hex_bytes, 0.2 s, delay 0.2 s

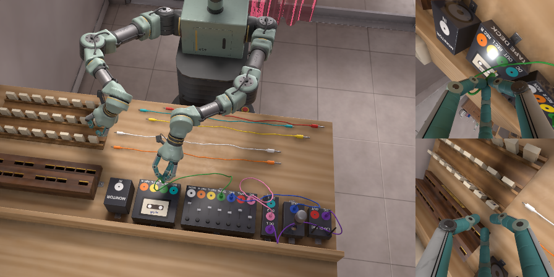R -418 1354 820, -53 85 4, 85 53 -5, 22, tips 0 -19 147, 17 9 146, -16 9 147. L -149 1369 613, -31 76 -57, 35 65 68, 4, tips 0 15 146, 7 -1 143, -7 -1 143. Base. Camera 1511, 1 87 50, 100 -1 0

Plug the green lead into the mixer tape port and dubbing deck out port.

800800800800800800D8B800800800800800800800800800800800800800800800FFF800800800800800800800800800800800800
